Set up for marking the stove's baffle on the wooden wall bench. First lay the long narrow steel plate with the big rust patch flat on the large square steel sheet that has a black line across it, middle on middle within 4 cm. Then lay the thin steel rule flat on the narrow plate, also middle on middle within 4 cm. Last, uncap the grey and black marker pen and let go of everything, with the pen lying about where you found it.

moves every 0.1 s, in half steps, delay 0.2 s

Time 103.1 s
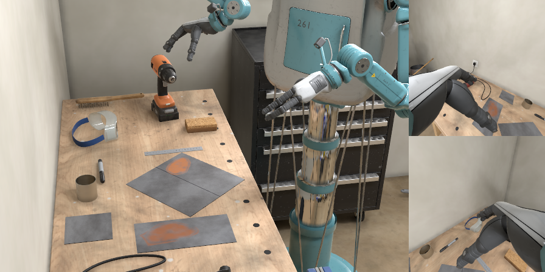C528 R480662681447574459438500579096t515488623i521606624m504606625e475598721 L544663588430564530544507589096t515512623i521394624m504394625e644676622

hold
R500502500 L500504500
R500510500e500510500 L500512500e499512501
R500522500e499522499 L500522500e497524500
R499534499e500532497 L500532500e497534500
R497542497e498540496 L500540500e500540500
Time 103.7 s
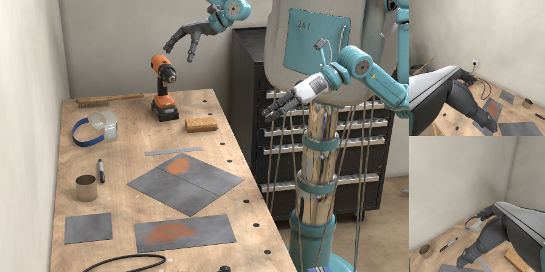C528 R480664681447574458438500579096t515488623i521606624m504606625e474599721 L544665588430564530544506589096t515512623i521394624m504394625e644677622

R499552499e498548493 L500550500e500546503
R499554499501500499500e497550492 L500552500e500548503
R500552497e498550493 L499550499e499546501
R500550497501500499500e497548494 L499544499e499544499
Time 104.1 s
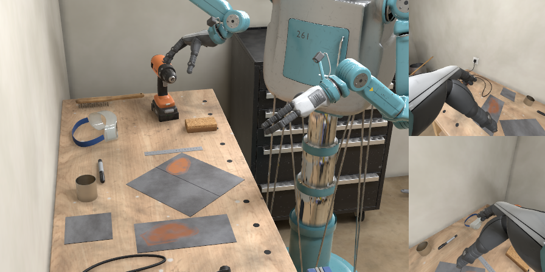C528 R479674681447574459438500579096t515488623i521606624m504606625e474607720 L544674588430564530544506589096t515512623i521394624m504394625e644685622

R499548499e497546494 L500542500e499544499
R499544499501500499500e497544497 L500540500e499544499
R499546499e497544494 L500542500e499544499
R497546497501500499500e497544494 L500540500e497544497
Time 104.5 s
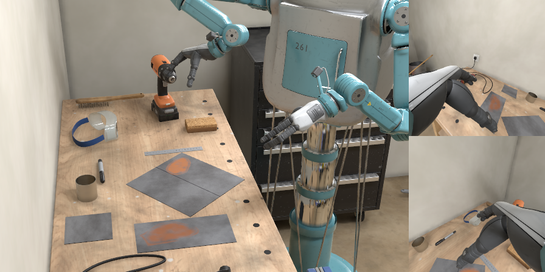C528 R479684680448575459438499579096t515488623i521606624m504606625e473617719 L544684588430564530544506589096t515512623i521394624m504394625e644695623

R497548497503500500500e495548493 L500542500e500544497
R500546497e495546493 L500542500e498544496
R500548497501500499500e495548493 L501544499e497546497
R497550497501500499500e494548495 L501544499e497546497
